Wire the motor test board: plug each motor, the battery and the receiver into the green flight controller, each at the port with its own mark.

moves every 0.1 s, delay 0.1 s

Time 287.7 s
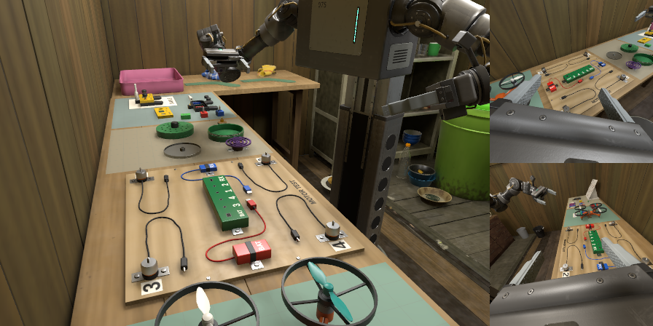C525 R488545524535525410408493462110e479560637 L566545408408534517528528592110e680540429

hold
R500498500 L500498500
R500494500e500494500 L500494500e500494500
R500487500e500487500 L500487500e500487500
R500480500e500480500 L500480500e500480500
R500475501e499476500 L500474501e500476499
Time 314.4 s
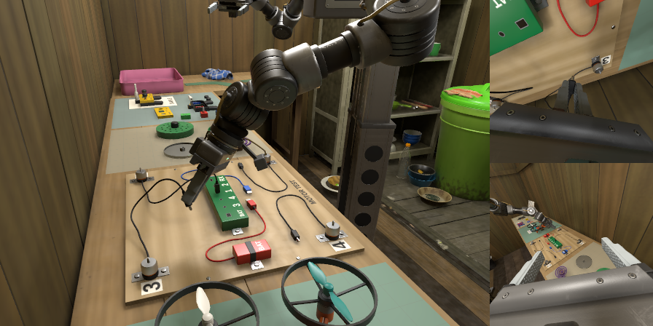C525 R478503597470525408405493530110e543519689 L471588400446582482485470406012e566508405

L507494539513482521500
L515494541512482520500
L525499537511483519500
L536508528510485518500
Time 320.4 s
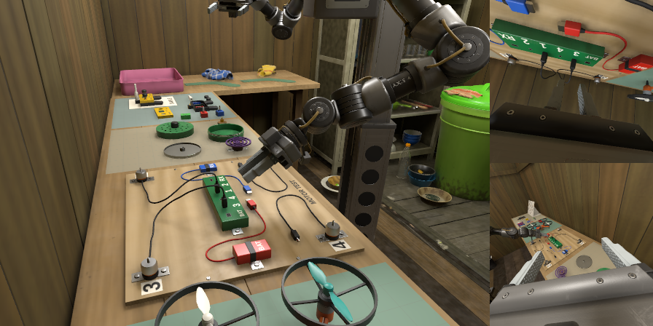C525 R479504596470525408405494529110e543519689 L499588424422557474532500405027e613524437

R507497497 L507499498 B450498555
B448497556
B455498549
B468499535
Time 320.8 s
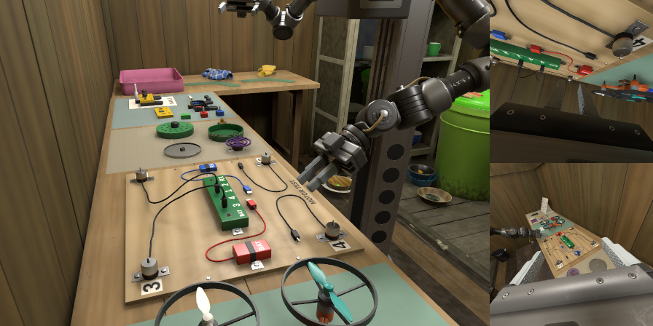C525 R493503580484525405401493515110e543519682 L538588413427557463545500411027e647524443

R492503503 L493500502 B485500514
R492503503 L493501502
hold
hold
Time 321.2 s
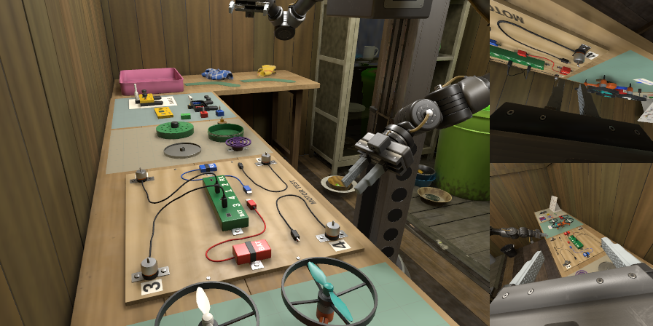C525 R500503575490525404401493509110e543519679 L555588411429557459550500414027e663524447

hold
L503499500
hold
hold
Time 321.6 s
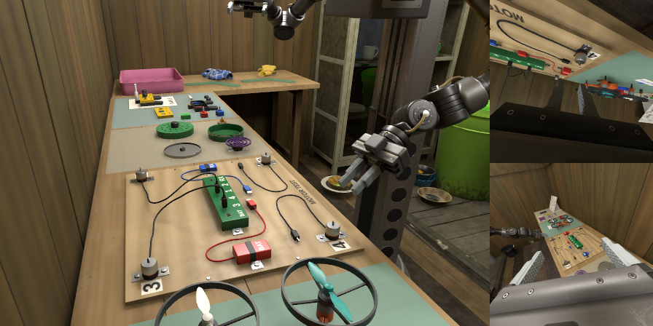C525 R500503575490525404401493509110e543519679 L554588411429557459550500414027e662524447

hold
hold
hold
L494500502501503500500
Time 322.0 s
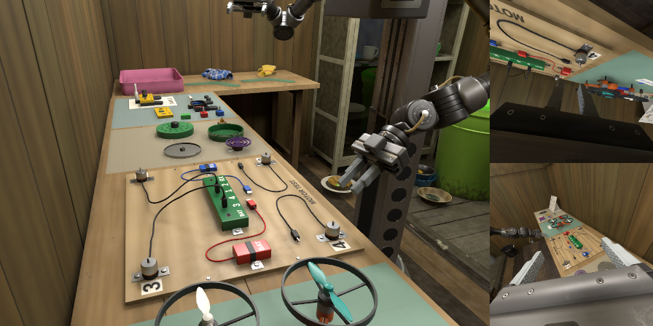C525 R499504575490525404401493509110e543519679 L554588411429557459550500414027e662524447

L485501505503507501500
L477502506505514502500
L475504507507520503500
L475504507507525503500
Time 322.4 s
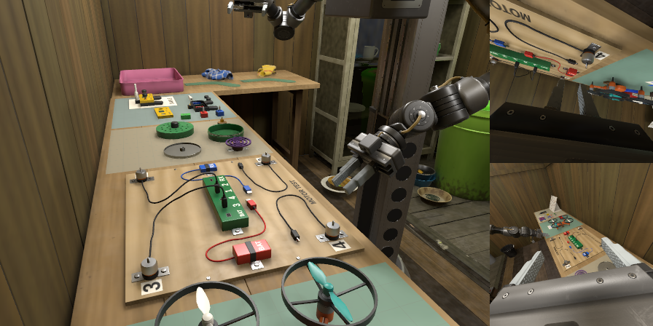C525 R499503575490525404401493509110e543519679 L549589412425558467542504410027e659523442

L476505509506528503500
L475505509503529502500
L475505510501529502500
L473505509498529501500
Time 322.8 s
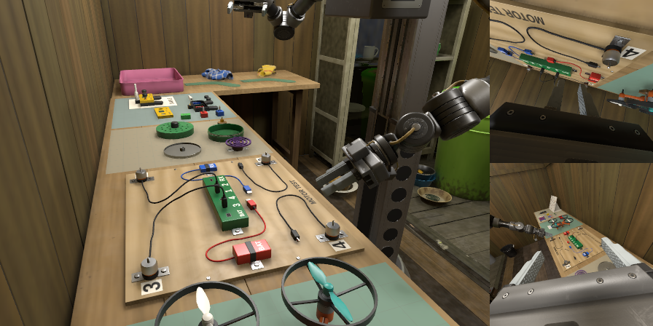C525 R499503575490525404401493509110e543519679 L540591415417556499509512401027e650518426

L474506509497528500500
L475507508494528499500
L476507509493528499500
L477507509491527498500
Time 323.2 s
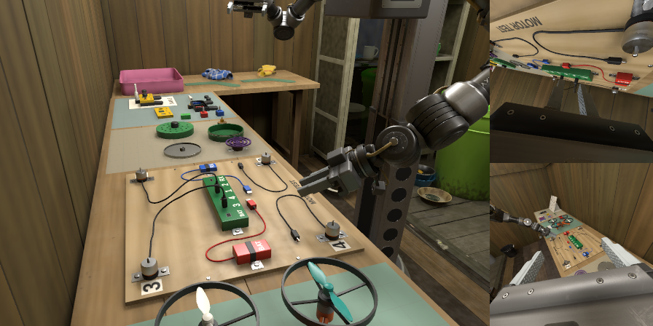C525 R499504575490525404401493509110e543519679 L529593419422556528471507405027e632515414

L477507509490526496500
L478508508488526494500
L479509508488525493500
L480509508487525492500
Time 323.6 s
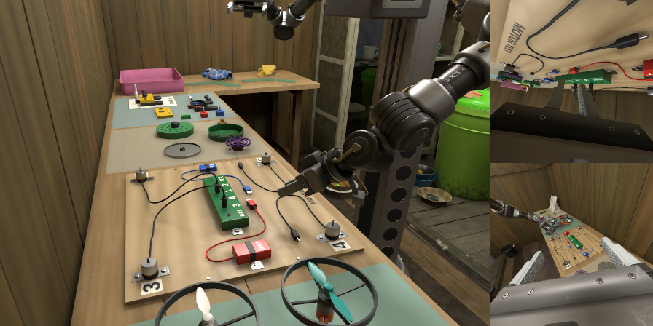C525 R499503575489525404401493509110e543519679 L520596422438563546440498420027e612513407

L480509509486524491500
L480508508486523490500
L481509508486522489500
L482509508487519489500
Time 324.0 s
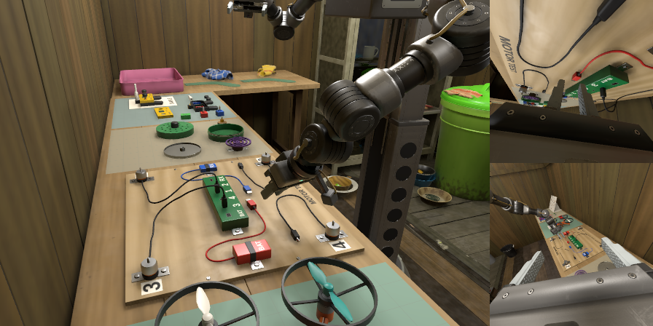C525 R499503575490525404401493509110e543519679 L513600425461578550417494444027e590512407

L483508508489516490500
L485507507493510493500
L487506506496506496500
L493505503
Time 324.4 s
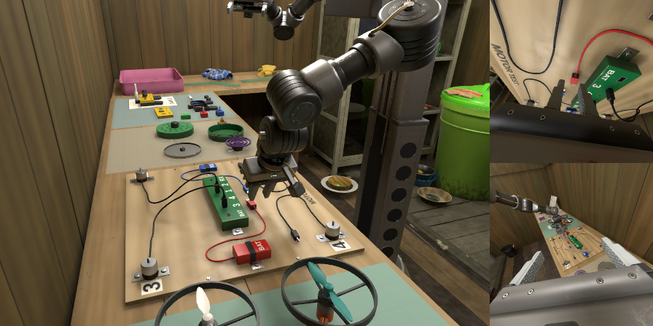C525 R499504575490525404401493509110e543519679 L506603428482588544407499464027e570511412

hold
hold
hold
hold
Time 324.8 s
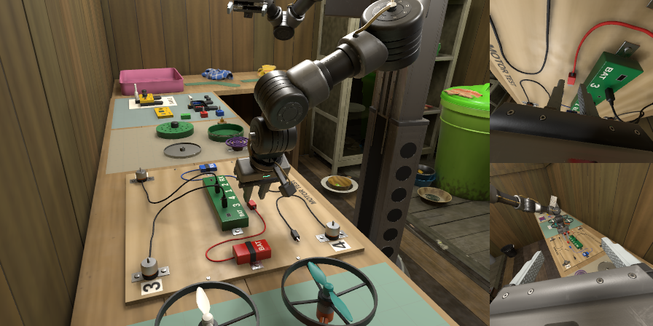C525 R499503575490525404401493509110e543519679 L504604429484589543406500466027e565511414

L499504502500498500500
L499508504500497500500
L499511506500495500500
L499512505500495500500
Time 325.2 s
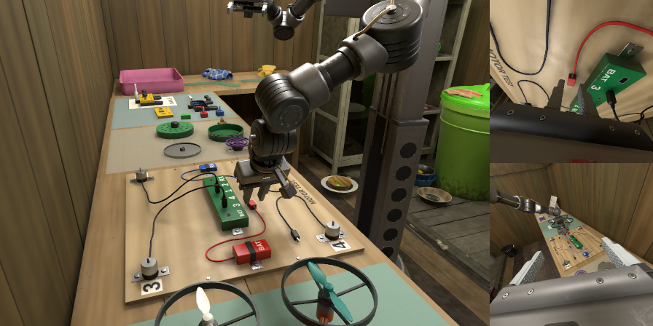C525 R499504575490525404401493509110e543519679 L504606429483589543407500464027e566512415

L499512505
L499512504
L499509503
L499506501
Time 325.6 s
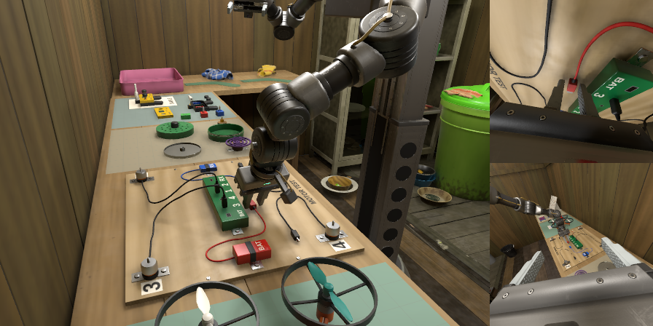C525 R499503575490525404401493509110e543519679 L504611431482589542408500460027e566515417

hold
L500501500
hold
hold
L500500500500499500473
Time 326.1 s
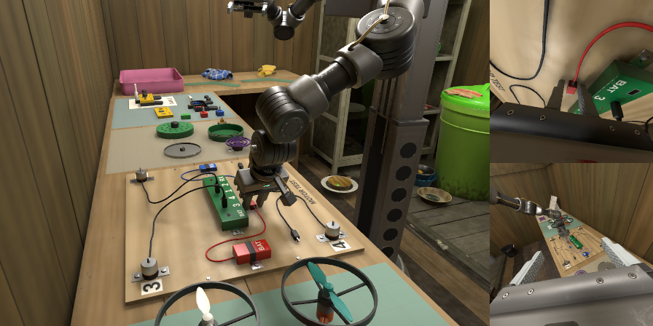C525 R499503575490525404401493509110e543519679 L504612431482589542408500460027e565516418

hold
hold
hold
hold
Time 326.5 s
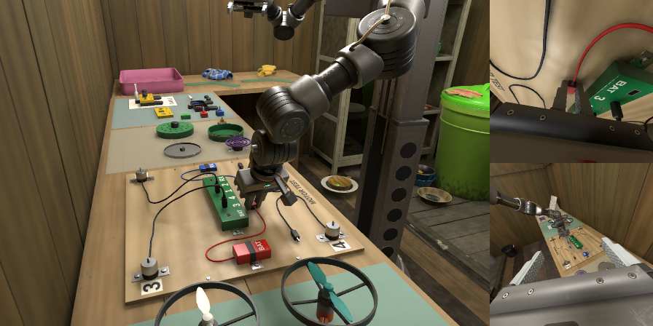C525 R499504575490525404401493509110e543519679 L504612431481589542409500459015e565516418

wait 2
L500494500499501500500
L500488499498502500500
L501484498495508502500
L501486497492513504500
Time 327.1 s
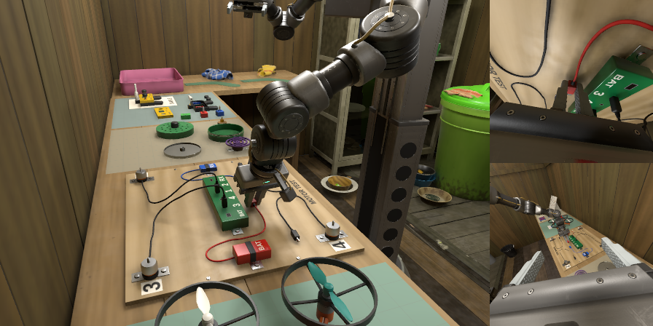C525 R499504575490525404401493509110e543519679 L504609431482590541408499461015e566515417

L501488496489519507500
L501490496487522508500
L502490494485523509500
L503491493485523509500
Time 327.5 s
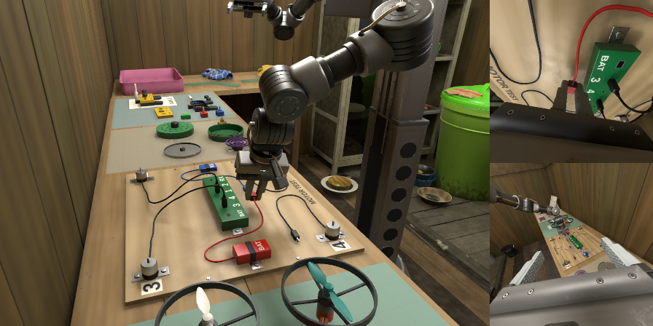C525 R499503575490525404401493509110e543519679 L504605430483594531402487487015e569511413

L503491492485522511500
L503492491485522511500
L503492491484521512500
L503493490484521513500
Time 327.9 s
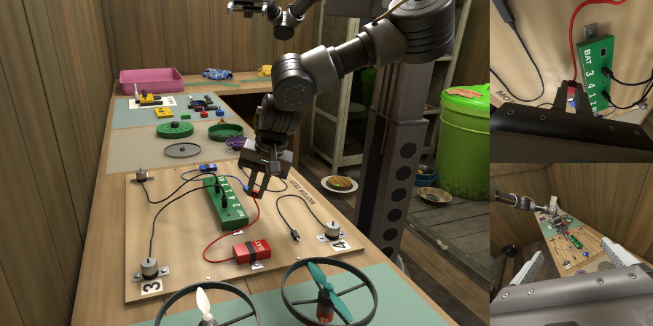C525 R499503575490525404401493509110e543519679 L505601426477596517406474520015e575507408

L503493489484521514500
L503493488484520514500
L501493488484519515500
L498493488484518516500
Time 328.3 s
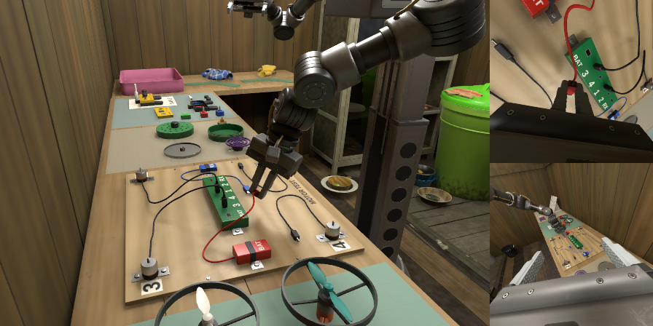C525 R499503575490525404401493509110e543519679 L506598422463593504421466551015e583504403

L495494489483517516500
L492494489482516517500
L489496491481515517500
L486497492481514517500
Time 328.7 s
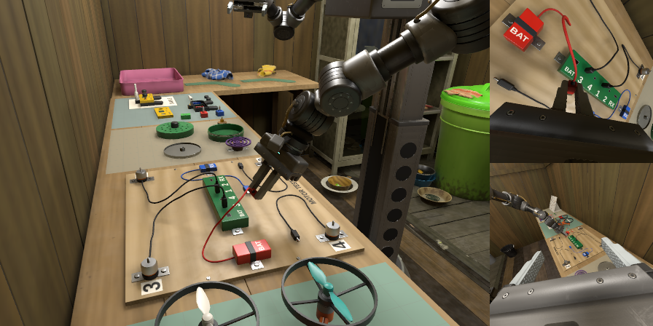C525 R499503575490525404401493509110e543519679 L504596418444583494443466575015e591502401

L484498494480512517500
L483499494478510517500
L484500495477508516500
L484501495477506516500
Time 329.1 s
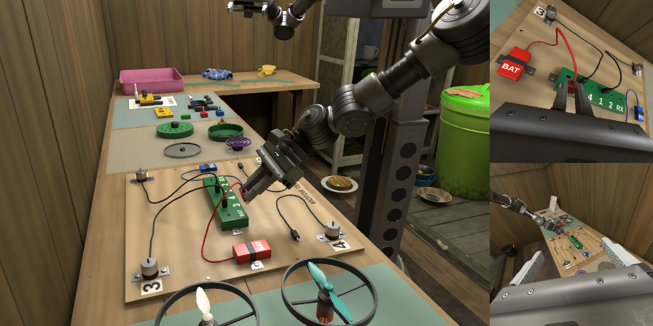C525 R499503575490525404401493509110e543519679 L498596415427566484462479590015e594507404

L484502495480504513500
L485504496483502510500
L486504496489501506500
L488505497
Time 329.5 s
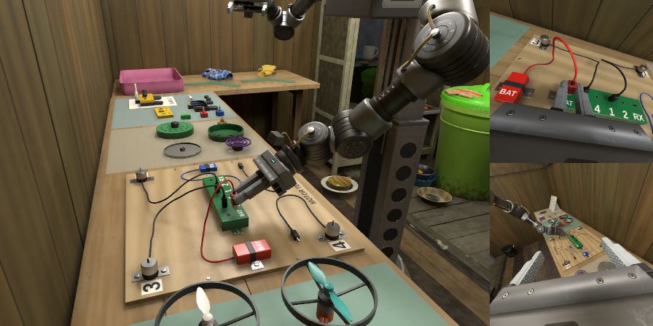C525 R499503575490525404401493509110e543519679 L492597413417548473468498595015e592518410

L493503498498500501500
L497502500
hold
L500500500
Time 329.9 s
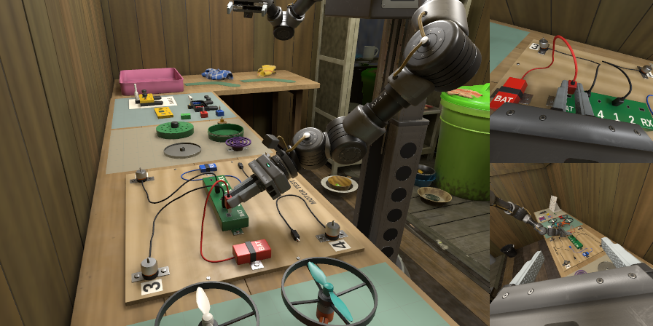C525 R499504575490525404401493509110e543519679 L490598413416546472469500595015e589521413

hold
L500501500
L499504500
L499506500
L500506500
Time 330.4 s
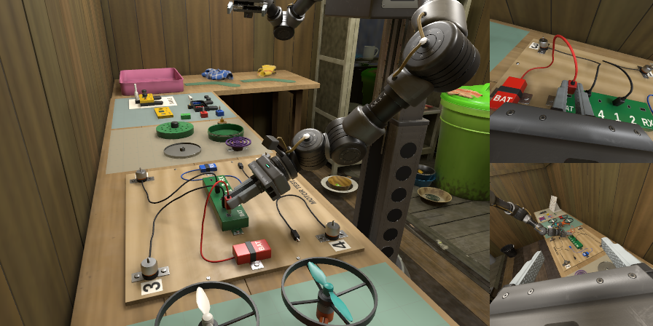C525 R499504575490525404401493509110e543519679 L490599413416546472469500595015e589521414

L500506500
L500506500
L500504500
L500503500
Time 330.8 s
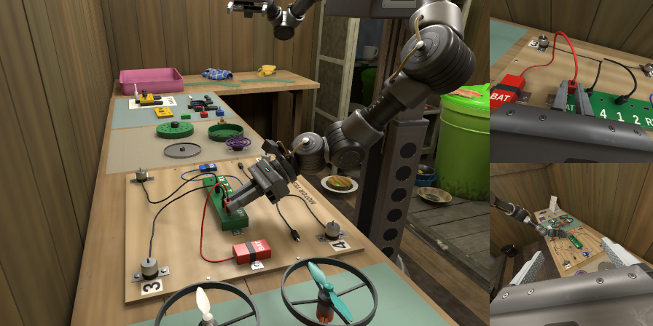C525 R499503575490525404401493509110e543519679 L490601413416546472469500595015e589523415

hold
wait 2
L501504500
L501506500
L501508500
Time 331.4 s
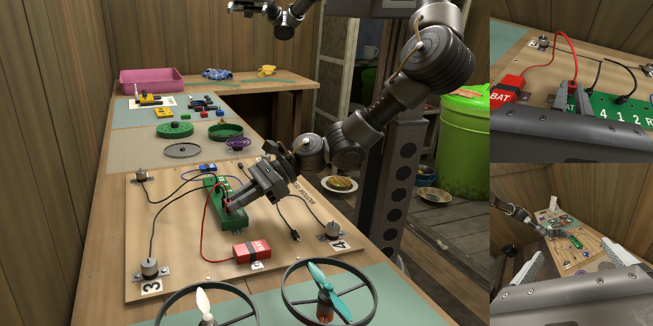C525 R499503575490525404401493509110e543519679 L490601413416546472469500595015e589523416

L501509500
L501509500
L501510500
L501512500
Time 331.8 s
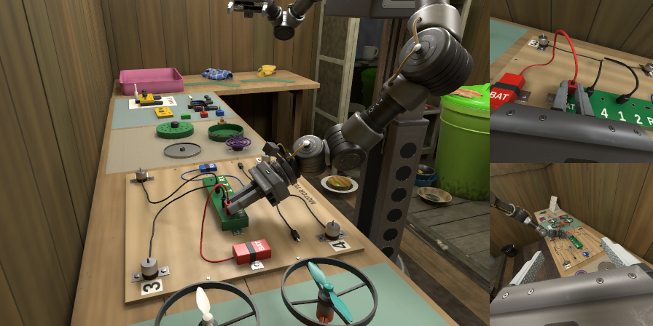C525 R499503575490525404401493509110e543519679 L490602413415545472468500595015e588525417

L501513500
hold
hold
hold
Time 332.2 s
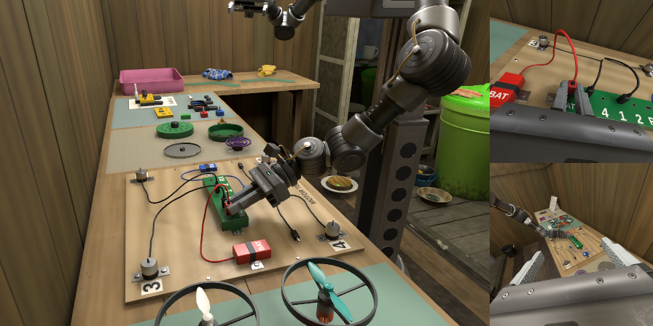C525 R500503576490524404401493509110e543519679 L490602413415544471468500595015e588525418

L501511500
hold
hold
L501506500
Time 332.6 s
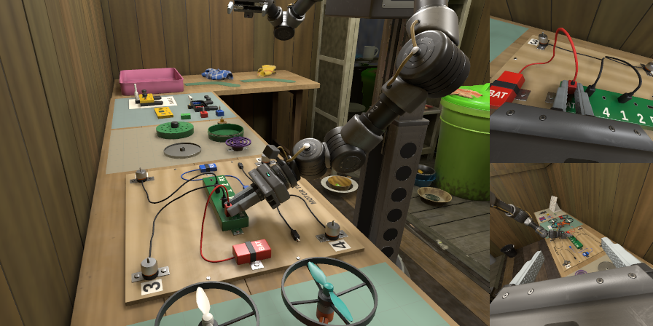C525 R499503576490525404401493509110e543519679 L490603413415544472468500595015e588526418

L501504500
L501501500
L501498500
hold
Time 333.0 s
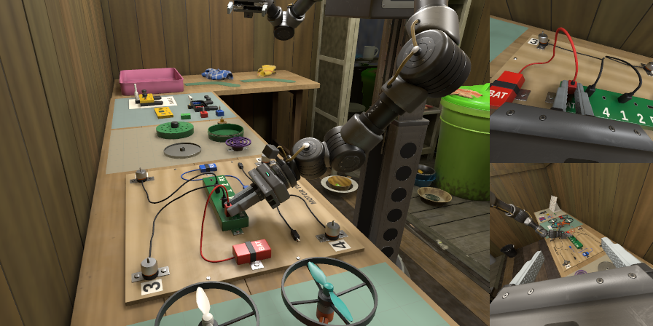C525 R499504575490525404401493509110e543519679 L490603413415545472468500595015e588525417

L501497500
hold
hold
L501499501
hold
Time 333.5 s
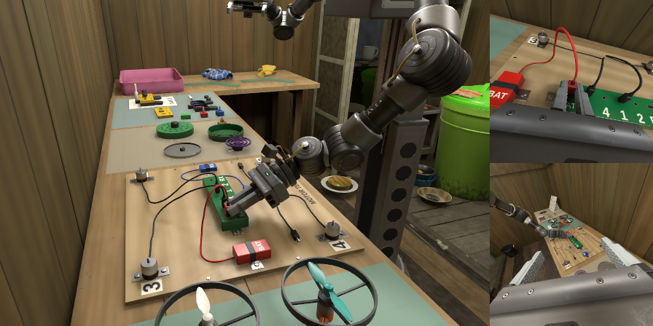C525 R499503575490525404401493509110e543519679 L490603413416546472469500595015e588524416

hold
hold
L500499500
hold
hold
hold
L500500500
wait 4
L500500500500500500512
hold
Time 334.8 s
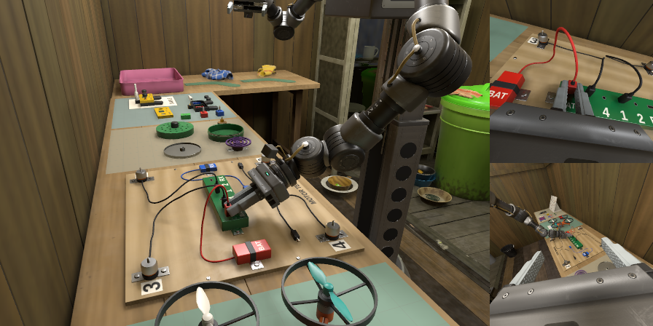C525 R499503575490525404401493509110e543519679 L490603413416546472469500595015e588525417

hold
hold
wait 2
L503498501
L509494503
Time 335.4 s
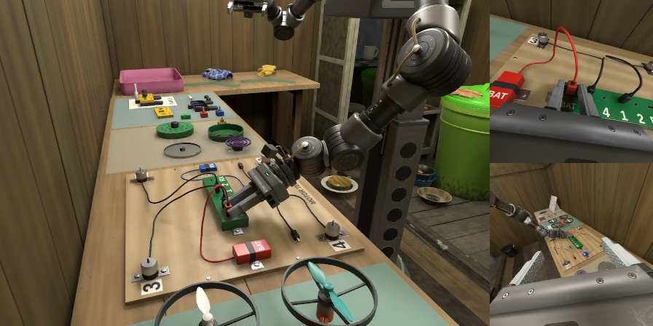C525 R499503575490525404401493509110e543519679 L489603413416546472469500595027e588525417

L518488506501500500500
L528483512502499501500
L532482516506494502500
L527484516513488503500
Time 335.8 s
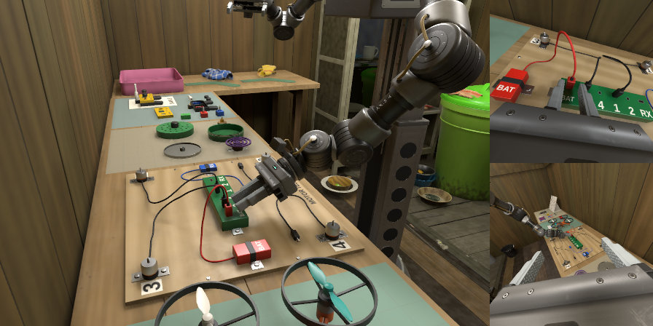C525 R499504575490525404401493509110e543519679 L495599415416547472468499595027e593522413

L518487516518482503500
L512490517521480502500
L508493520521479500500
L503494522520479498500
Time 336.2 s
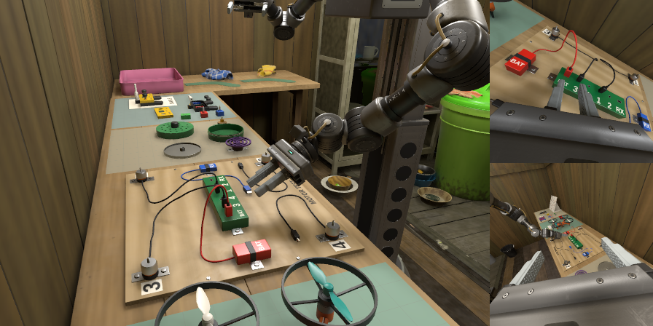C525 R499503575490525404401493509110e543519679 L504594422421550466450479584027e599521412

L500496525520479496500
L497498526519478494500
L495500527518478492500
L493501528516478490500
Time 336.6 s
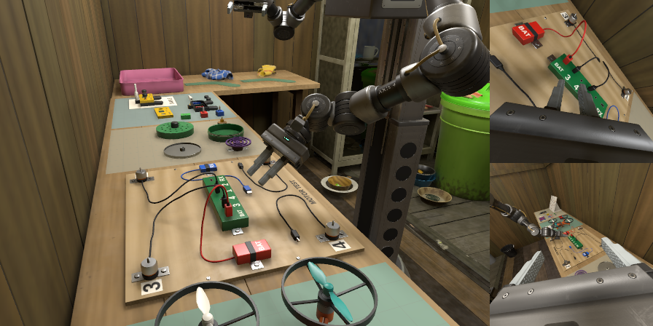C525 R499503575490525404401493509110e543519679 L505592430434564460428462558027e597525416

L494501527514478488500
L495501527512477487500
L496502527510477486500
L496505528508476484500
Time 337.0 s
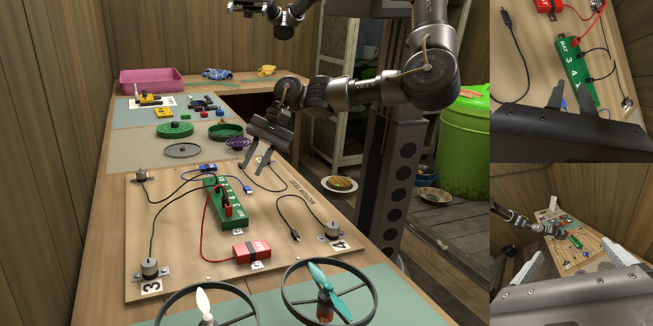C525 R499504575490525404401493509110e543519679 L502592441457580458410465526027e593536429

L496508526505476483500
L495512524503476483500
L496515519500478484500
L498518513498480486500
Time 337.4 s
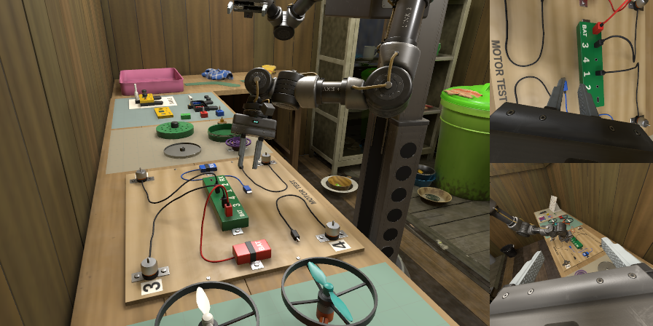C525 R499504575490525404401493509110e543519679 L500595451489589456401485493027e579545448

L500518506497484489500
L502517500498490493500
L502513498499496497500
hold
